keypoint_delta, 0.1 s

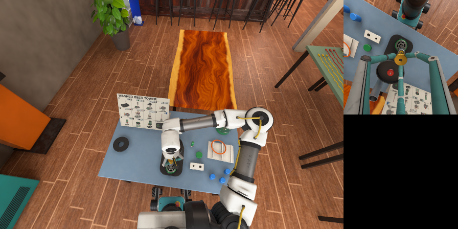R -6 861 217, 0 100 0, -98 0 19, 33, tips 0 -22 199, 20 11 199, -20 12 200. Base. Camera 1114, 0 85 53, 100 0 0

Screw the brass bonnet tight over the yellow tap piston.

R500509499483500503512499497t500517495i482488493m521485492 B500500500
